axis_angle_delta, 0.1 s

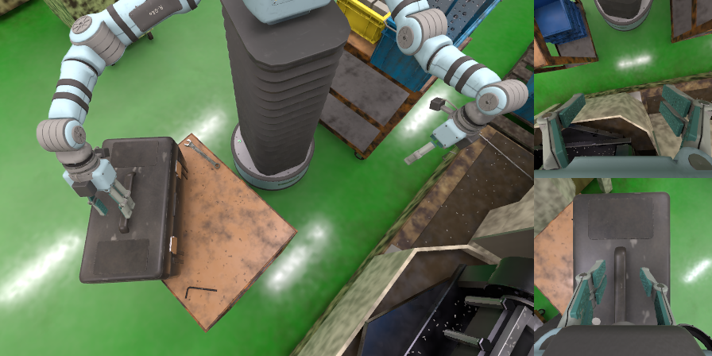R 378 -634 991, 39 -11 -91, -35 -94 -4, 55. L 552 180 1008, -4 -11 -99, -19 98 -10, 112. Camera 683 -351 1670, -32 15 -94, 39 92 1

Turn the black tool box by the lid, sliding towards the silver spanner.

right position: 0.0 0.0 -1.3; rotation: -0.34 0.94 -0.01 0.3
left position: -0.7 -4.1 -3.0; rotation: -0.49 0.25 0.84 16.6; gripper: 11.0
